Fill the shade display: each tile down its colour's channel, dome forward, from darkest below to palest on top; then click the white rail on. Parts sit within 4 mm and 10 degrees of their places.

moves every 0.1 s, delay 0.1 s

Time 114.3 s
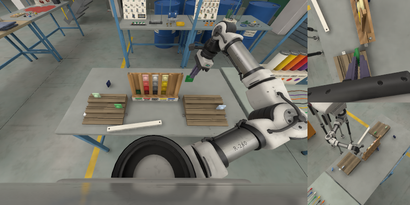C554 R548595364474597500502500600007e581563277 E500554

R450479507
R449482507
R448486507
R447488507
R447491507
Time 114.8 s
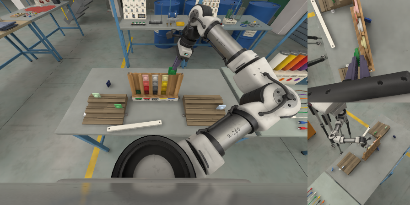C554 R517584368474597500502500600007e573554291 E500554

R447493508
R446496508
R446499508
R446501507
R447504507
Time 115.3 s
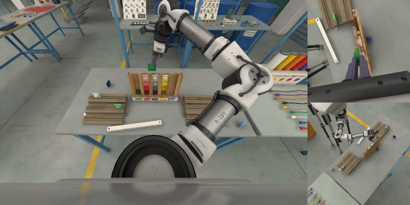C554 R488583372474597500502500600007e561550305 E500554

R450507507
R456510507
R469513505
R483513502
R494508501
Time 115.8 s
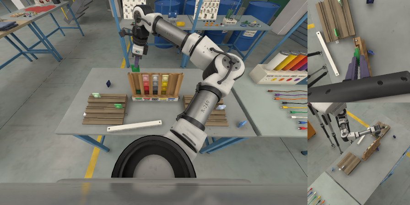C554 R469588374474597500502500600007e551551315 E500554

hold
R500500500500499500500
hold
hold
R500505500
